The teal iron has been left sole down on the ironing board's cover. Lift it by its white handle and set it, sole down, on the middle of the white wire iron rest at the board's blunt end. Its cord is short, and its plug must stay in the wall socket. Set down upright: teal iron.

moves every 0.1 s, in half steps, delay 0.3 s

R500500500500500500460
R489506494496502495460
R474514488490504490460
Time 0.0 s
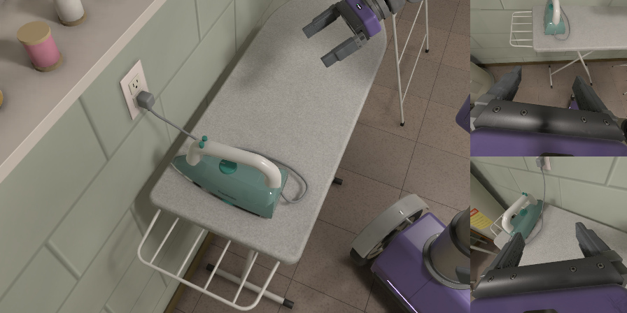C555 R538663437418551474473505596094e603560447 L587665321434562543560509579094e665566299

R459520478485506483500
R448522470480510477467
R443516459479514474500
R444510455479516474500
R448504450478516476500
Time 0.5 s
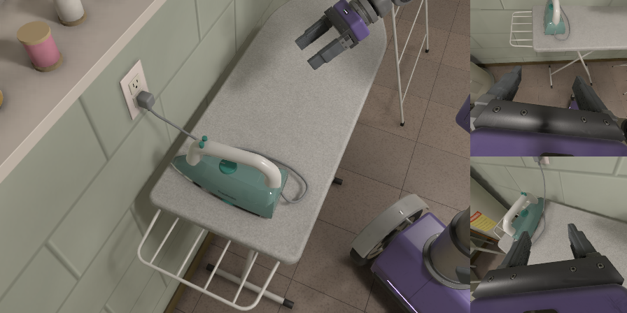C555 R528667431425559472481521596050e598562445 L587665321434562543560509579094e665566300

R450498447480518477500
R452490441481520475500
R457486434481522475500
R460486431481524478500
R463490426482524481500
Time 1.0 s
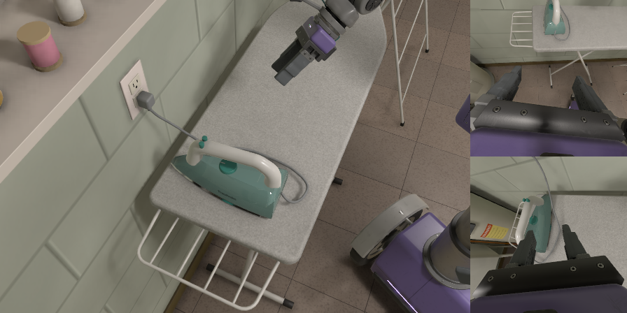C555 R515667418434569471502540592050e593563440 L587665321434562543560509579094e665566300

R463508424483524482500
R458530423485522483500
R462546438490516487500
R469550461495510494500
R482536484
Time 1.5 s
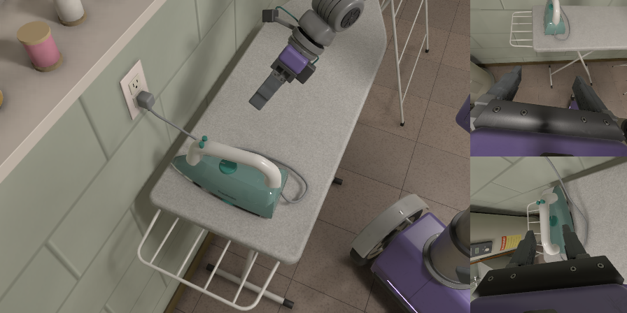C555 R504668397441576472530552580050e585568430 L587665321434562543560509579094e665566300

R494514495
hold
hold
R498502499
R488518496
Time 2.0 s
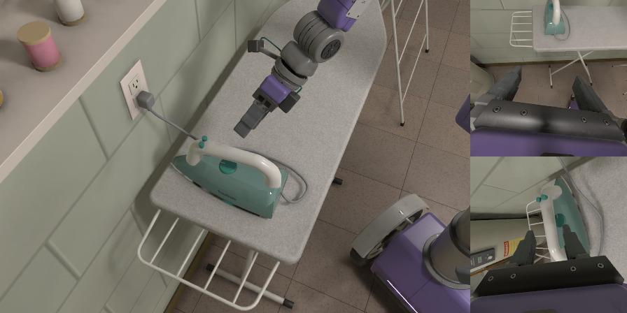C555 R499676392443577473535553577050e578573424 L587665321434562543560509579094e665566300

R477534490498500499500
R470544487e470540480
R467544487e469542474
R474536485e476536482
R480528493e482530491
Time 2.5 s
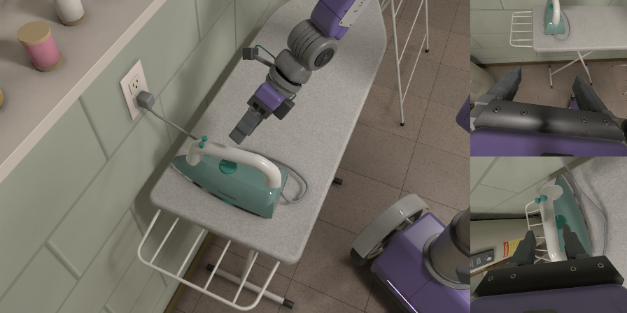C555 R495682390443577473535553577050e574579422 L587665321434562543560509579094e665566300

R484524495e485526493
R485520493e488522493
R490514493e492514494
R497504498e497504498
hold
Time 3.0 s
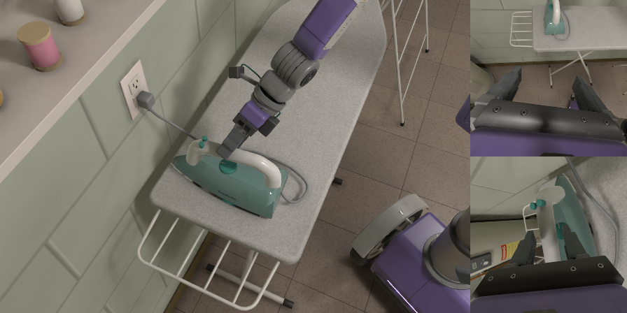C555 R489691387443578473535553577050e568588419 L587665321434562543560509579094e665566300

hold
R500500500500500500460
R500500500500500500460
R500500500500500500460
hold
hold
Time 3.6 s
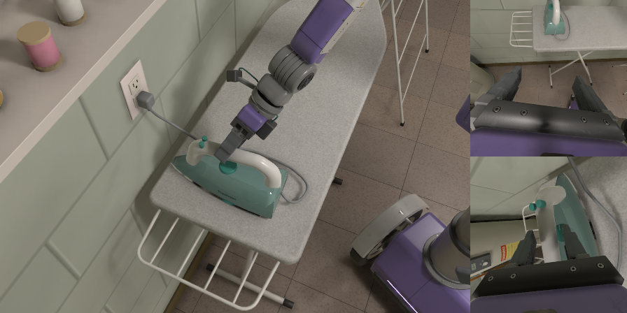C555 R488691387443577473535553577050e568588418 L587665321434562543560509579094e665566299

R500500500500500500465
hold
hold
R498498499
R499482494
R497464485500502500500
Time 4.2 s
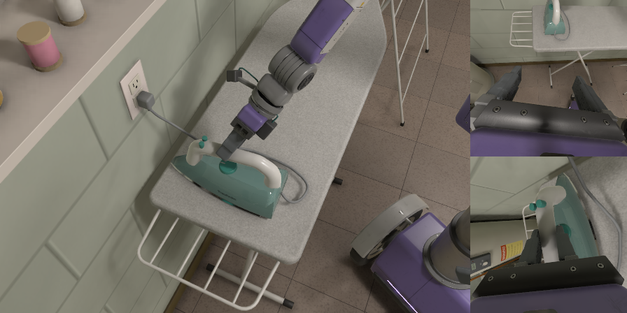C555 R488691387443577473535553577029e568588418 L587665321434562543560509579094e665566299

R487448455
R480446427496502505500
R478454407498502503500
R477470399498504503500
R473484397498504503500
R475494398499504502500
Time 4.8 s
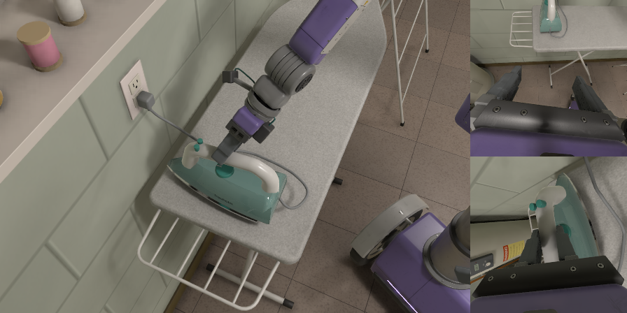C555 R486683376443578475537552577029e570587410 L587665321434562543560509579094e665565299

R477496405
R481500413498502503500
R486506436e493548470
R490510460e491540488
R494504485
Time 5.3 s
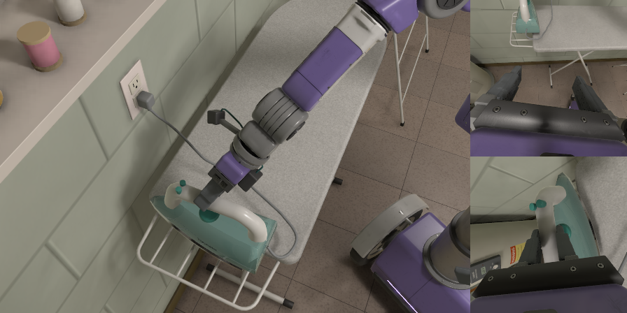C555 R478683349442578477540552576029e568599392 L587665321434562543560509579094e665565299

hold
hold
R504490501497502500500
hold
hold
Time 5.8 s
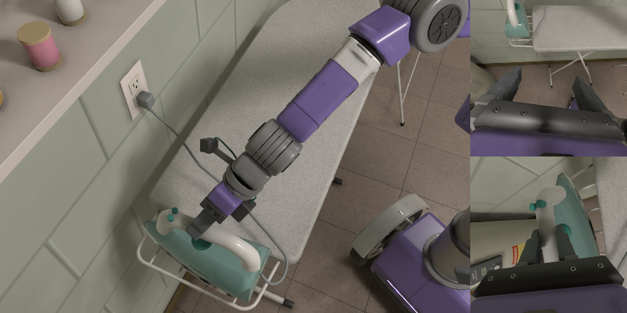C555 R476686341442578477540552575029e567606391 L587665321434562543560509579094e665566300

hold
hold
R502490497
R502488497
R503488500498500503500
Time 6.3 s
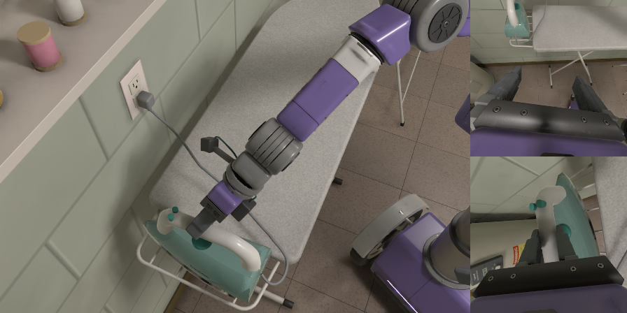C555 R476686341442578477541552575029e567606391 L587665321434562543560509579094e665566300

hold
hold
R503492500
hold
hold
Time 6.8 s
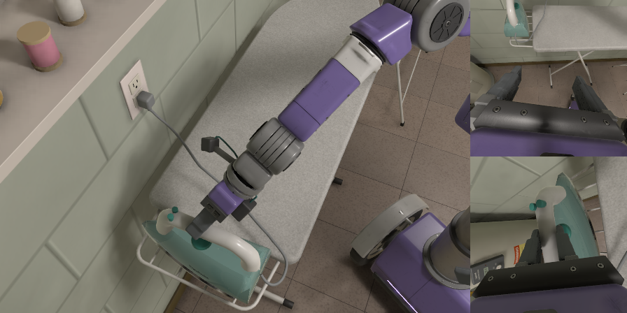C555 R476686341441577477540553575029e567605390 L587665321434562543560509579094e665566300

R503500500
R504514501500498503500
R504526501
R503528500
R503520500
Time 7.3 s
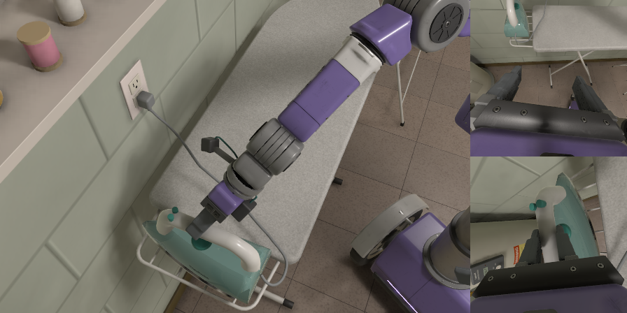C555 R476688341440577476539553575029e567606390 L587665321434562543560509579094e665566300

R503512502
R503506502
R503506500
R503504500
hold
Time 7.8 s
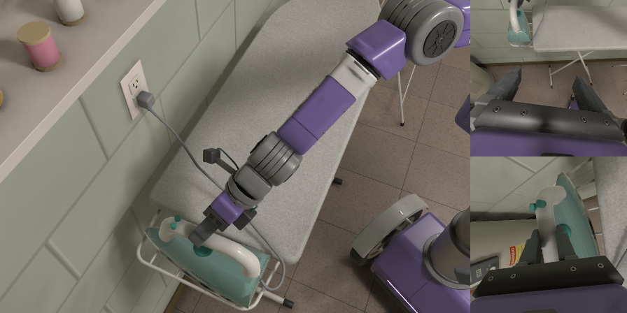C555 R476695341441577476539553575029e566611389 L587665321434562543560509579094e665566300

hold
R500504500503500500521
R500500500
hold
hold
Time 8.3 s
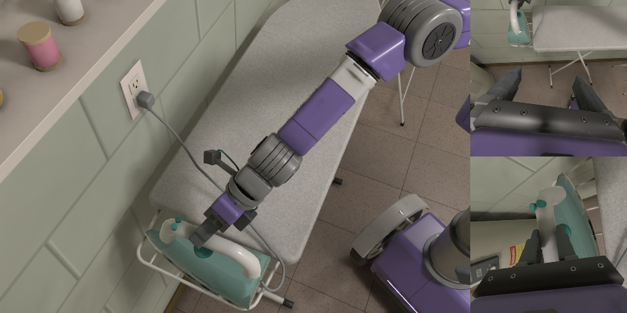C555 R476695341441577476539554575029e566612389 L587665321434562543560509579094e665566300

hold
hold
hold
hold
hold
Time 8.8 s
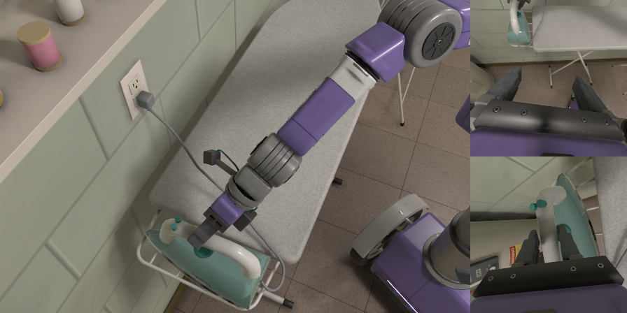C555 R476695341441577476539553575050e566612389 L587665321434562543560509579094e665566300

hold
R500502503
hold
R499502502
hold
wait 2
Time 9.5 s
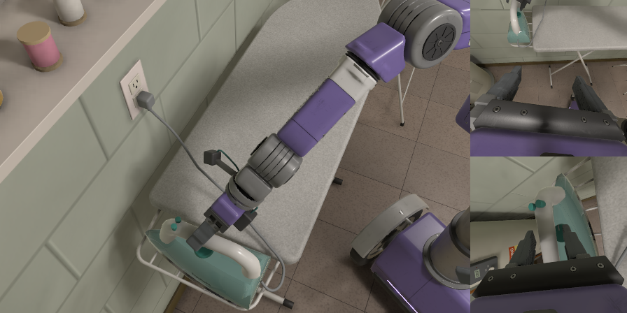C555 R476696341441577477539553575050e566612389 L587665321434562543560509579094e665566300

R512484504
R526466509
R536452512
R542450517
R548440519
R551432522
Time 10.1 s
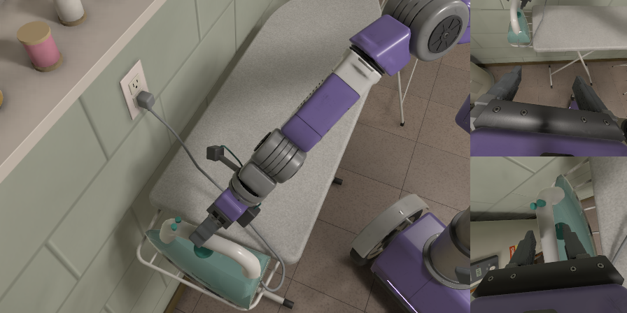C555 R481689343440577476539553575050e569602388 L587665321434562543560509579094e665566300

R554430521
R553434520
R542446517
R530460513
R516480505
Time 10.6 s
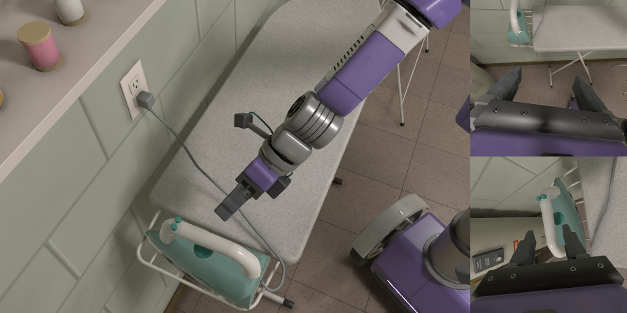C555 R494673348440577476539553575050e581579390 L587665321434562543560509579094e665566300

R504494501
hold
hold
hold
hold
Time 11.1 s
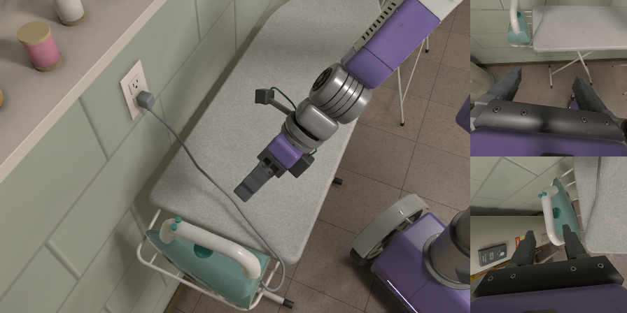C555 R499666350441577477539553575050e585573392 L587665321434562543560509579094e665566300

hold
hold
hold
hold
hold
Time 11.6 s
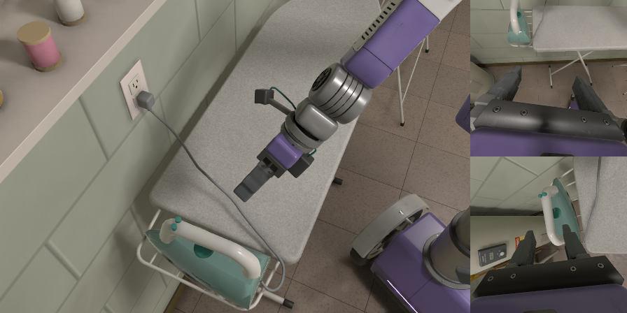C555 R499666350441577477539553575050e585573392 L587665321434562543560509579094e665566300

hold
hold
hold
hold
hold
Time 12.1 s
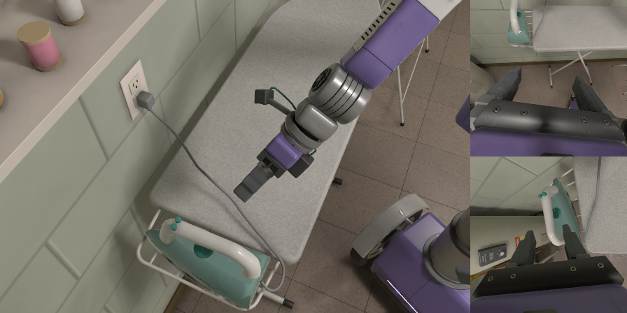C555 R499666350441577477539553575050e585573392 L587665321434562543560509579094e665566300

done
